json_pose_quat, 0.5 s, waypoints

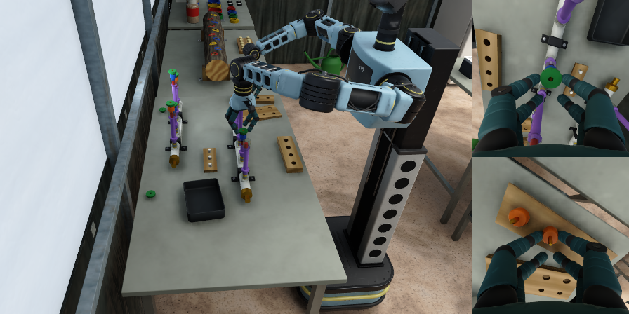R 418 -466 34, -1 0 -100, -87 -50 0, 18, tips 19 -17 130, 19 17 130, -19 12 129, -19 -12 129. L 509 30 185, 0 0 -100, 97 26 0, 29, tips 19 23 131, 19 -22 132, -19 -19 130, -19 20 131. Base. Camera 637 1142 904, -8 -79 -61, -100 8 2
{"right": {"position": [0.418, -0.466, 0.034], "rotation": [0.001, 0.866, -0.500, -0.003], "gripper": 0.018, "thumb": [0.019, -0.017, 0.130], "index": [0.019, 0.017, 0.130], "middle": [-0.019, 0.012, 0.129], "ring": [-0.019, -0.012, 0.129]}, "left": {"position": [0.509, 0.030, 0.185], "rotation": [0.000, -0.610, -0.792, -0.001], "gripper": 0.029, "thumb": [0.019, 0.023, 0.131], "index": [0.019, -0.022, 0.132], "middle": [-0.019, -0.019, 0.130], "ring": [-0.019, 0.020, 0.131]}, "base": [0.000, 0.000, 0.000]}

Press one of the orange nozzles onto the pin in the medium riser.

{"right": {"position": [0.418, -0.466, 0.042], "gripper": 0.001, "thumb": [0.019, 0.016, 0.110], "index": [0.019, -0.029, 0.094], "middle": [-0.019, -0.027, 0.099], "ring": [-0.019, 0.027, 0.099]}, "left": {"position": [0.508, 0.033, 0.197], "rotation": [0.001, -0.606, -0.795, -0.002], "gripper": 0.046, "thumb": [0.019, 0.032, 0.131], "index": [0.019, -0.031, 0.132], "middle": [-0.019, -0.030, 0.130], "ring": [-0.019, 0.031, 0.131]}}
